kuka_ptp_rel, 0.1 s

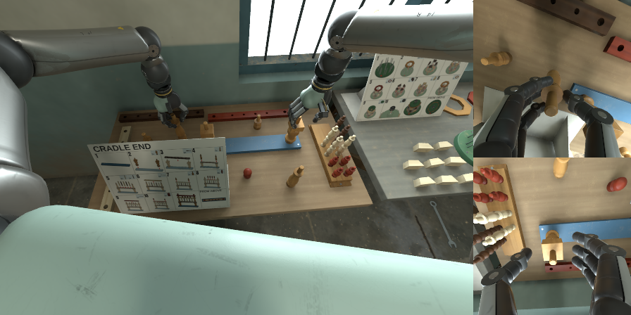R joints 108 24 -123 83 -66 19 46, 605 -177 934, 0 1 -100, -22 98 1, 66, tips 0 -43 145, 23 41 147, 0 41 147, -23 40 147. L joints 96 43 -114 83 -72 5 -112, 588 329 870, 1 4 -100, 47 -88 -3, 31, tips 0 25 144, 23 -8 146, 0 -24 148, -23 -7 146. Torso joints 737. Base. Head 8 60. Camera 122 10 1447, 49 7 -87, 14 -99 0

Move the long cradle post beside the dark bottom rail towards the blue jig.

R: GRIP(66.9)
L: PTP_REL {A1 -0.09, A2 -0.01, A3 -0.10, A4 0.23, A5 0.14, A6 -0.58, A7 0.25}
L: GRIP(16.8)
L: SET_index({index_x 0.0, index_y 1.7, index_z -0.6})
L: SET_ring({ring_x 0.0, ring_y 1.2, ring_z -0.7})
